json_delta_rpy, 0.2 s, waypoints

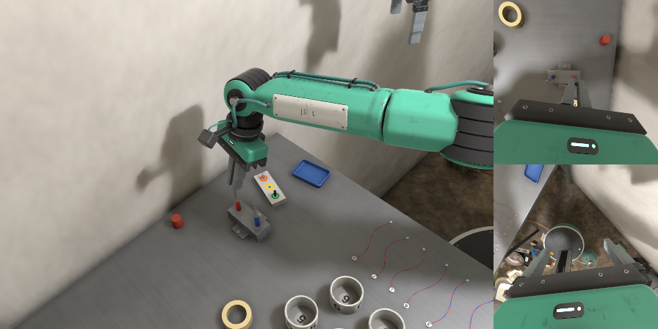R 435 -249 299, 0 0 -100, 0 -100 0, 110. L 823 -30 123, 26 14 -96, 50 -87 1, 7. Camera 765 568 818, 3 -68 -73, -99 7 -11

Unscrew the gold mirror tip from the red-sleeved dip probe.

{"right": {"position": {"x": -0.3, "y": -0.3, "z": 0.0}}, "left": {"position": {"x": -0.1, "y": -0.6, "z": 0.7}, "grip": 0.18}}
